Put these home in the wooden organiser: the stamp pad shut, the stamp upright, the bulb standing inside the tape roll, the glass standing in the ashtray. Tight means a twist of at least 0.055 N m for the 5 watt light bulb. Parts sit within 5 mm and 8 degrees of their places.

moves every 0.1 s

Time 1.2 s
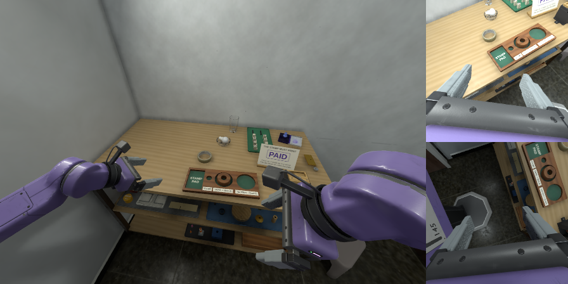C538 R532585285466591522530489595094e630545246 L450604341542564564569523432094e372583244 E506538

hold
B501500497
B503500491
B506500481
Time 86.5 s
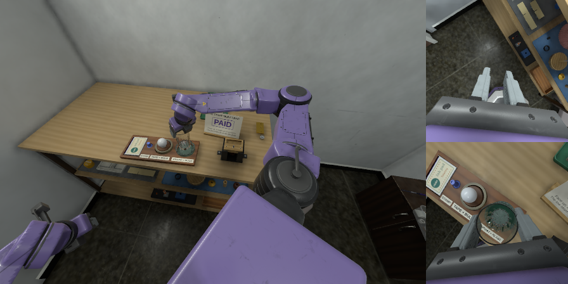C551 R468627370473591533578501562067e566573350 L402642277475591532579500561028e391565183 E449550

R501509501
R501515501
R501517501
R501518500
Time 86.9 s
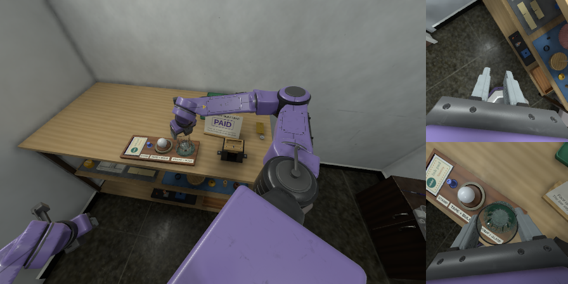C551 R468631371474591533579501561067e566573350 L402642277475591532579500561028e391565183 E449550

R500516500
R500511499
hold
hold
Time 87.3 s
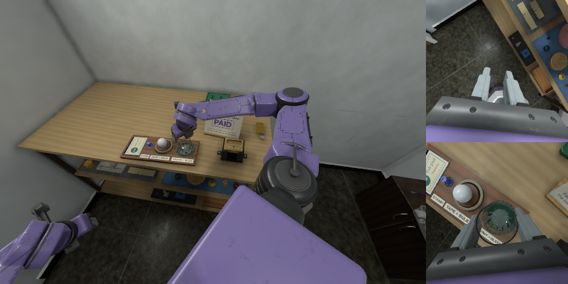C551 R468636371474591533579501561067e566574350 L402642277475591532579500561028e391565183 E449550

hold
R500500500500500500517
hold
hold
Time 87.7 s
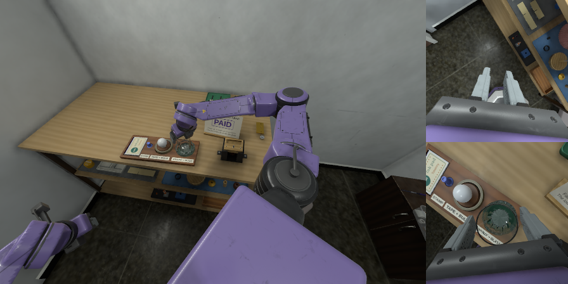C551 R468636371474591533579501561084e566574350 L402642277475591532579500561028e391565184 E449550

hold
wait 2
R503489496
R507478492
R515463490500502500500
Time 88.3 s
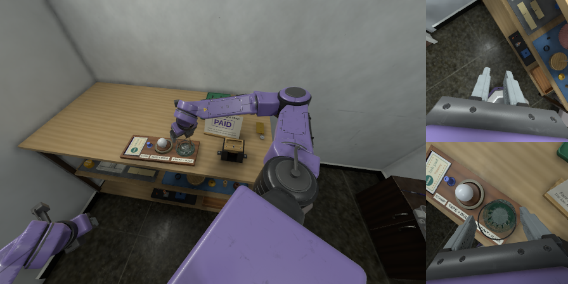C551 R469631369473590533579501561084e567574350 L402643277475591532579500561028e391565183 E449550

R524456491499504499505
R538459494497508498500
R552470497495512497505
R563481499494515496500
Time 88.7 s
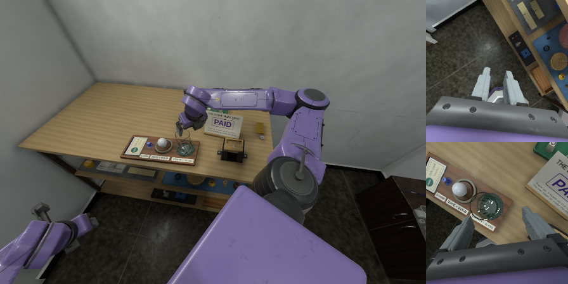C551 R483619368478592533585501553093e576572345 L402643277475591532579500561028e391565184 E449550

R567487499494516496500
R568490499494516496500e544506466
R565492499494516497500
R555493499495514497500
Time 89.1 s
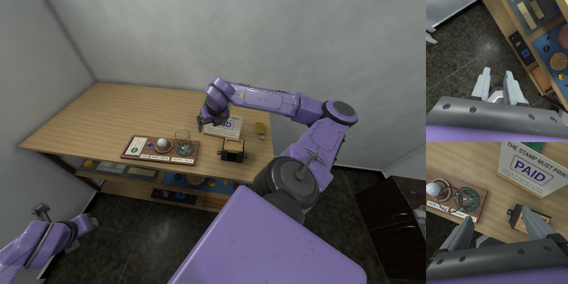C551 R505615367487595530593501537093e591575334 L402643277475591532579500561028e391566184 E449550

R542495499496510498500
R525497500497506498500
hold
hold
